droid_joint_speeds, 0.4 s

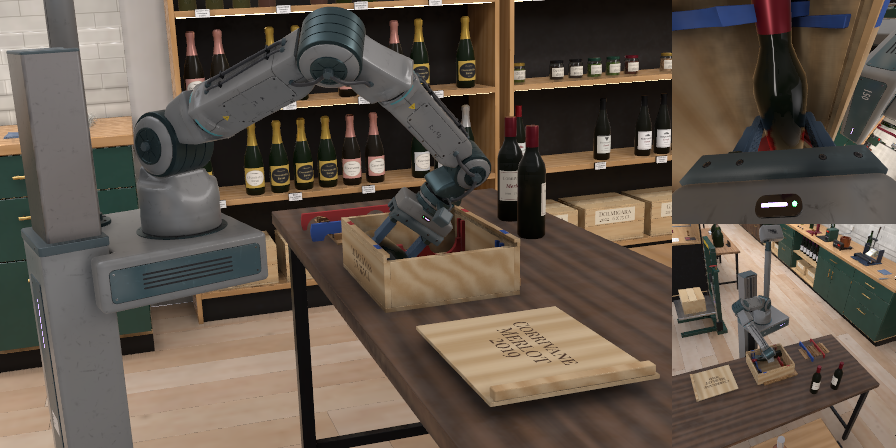R joints 68 62 49 101 -28 77 -73, 385 -186 871, -48 46 -75, -76 21 61, 59. Torso joints 551. Base. Camera -413 -1408 1306, 48 84 -25, 86 -50 -5

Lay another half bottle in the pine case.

[0.00, 0.00, 0.00, -0.01, 0.00, 0.00, 0.00, 0.33, 0.000, 0.000, 0.000, 0.000]
